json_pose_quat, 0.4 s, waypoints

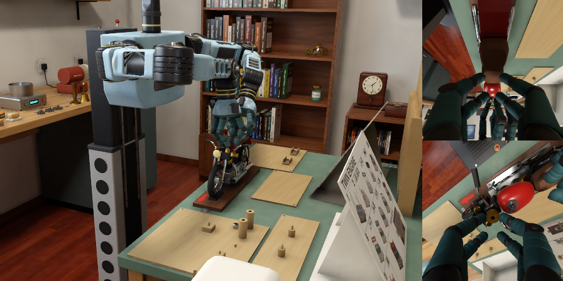R 353 -73 984, 12 -7 -99, 54 84 0, 18, tips 18 -16 132, 19 18 131, -19 15 131, -19 -16 131. L 338 46 972, 1 -62 -79, 100 0 1, 21, tips 18 18 130, 19 -19 130, -19 -13 128, -19 13 128. Base. Camera 803 -1242 1370, -38 88 -29, 91 40 2
{"right": {"position": [0.353, -0.073, 0.984], "rotation": [0.067, 0.278, 0.958, -0.018], "gripper": 0.018, "thumb": [0.018, -0.016, 0.132], "index": [0.019, 0.018, 0.131], "middle": [-0.019, 0.015, 0.131], "ring": [-0.019, -0.016, 0.131]}, "left": {"position": [0.338, 0.046, 0.972], "rotation": [0.235, 0.668, 0.669, -0.228], "gripper": 0.021, "thumb": [0.018, 0.018, 0.130], "index": [0.019, -0.019, 0.130], "middle": [-0.019, -0.013, 0.128], "ring": [-0.019, 0.013, 0.128]}, "base": [0.000, 0.000, 0.000]}

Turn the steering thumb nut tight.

{"right": {"position": [0.342, -0.080, 0.983], "rotation": [0.050, 0.634, 0.770, -0.042], "gripper": 0.001, "thumb": [0.019, -0.001, 0.125], "index": [0.019, -0.003, 0.122], "middle": [-0.019, -0.004, 0.122], "ring": [-0.019, 0.003, 0.123]}, "left": {"position": [0.338, 0.046, 0.966], "rotation": [0.230, 0.670, 0.668, -0.230], "gripper": 0.006, "thumb": [0.018, 0.015, 0.129], "index": [0.017, -0.014, 0.128], "middle": [-0.019, -0.012, 0.128], "ring": [-0.019, 0.012, 0.128]}}
